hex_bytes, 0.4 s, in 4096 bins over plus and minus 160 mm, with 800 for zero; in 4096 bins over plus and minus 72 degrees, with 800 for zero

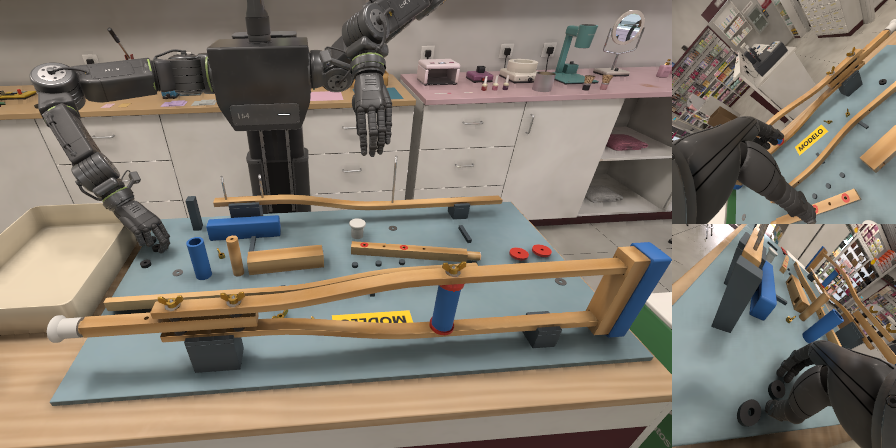R -435 526 708, 0 100 0, 90 0 -44, 32, tips 13 17 105, 20 62 105, 5 62 105, -8 34 56, -18 33 50. L 49 260 677, 0 100 0, -7 0 100, 81, tips 13 10 103, 18 -89 104, 3 -90 105, -11 -90 102, -24 -88 86. Base. Camera 551, -1 55 83, 100 1 0

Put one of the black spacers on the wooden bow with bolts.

7FA7FC805800800800C0A80484C80280078A8008007977FF800800800800800800800800800800800800000800800800800800800800800800800800800800800800800800800
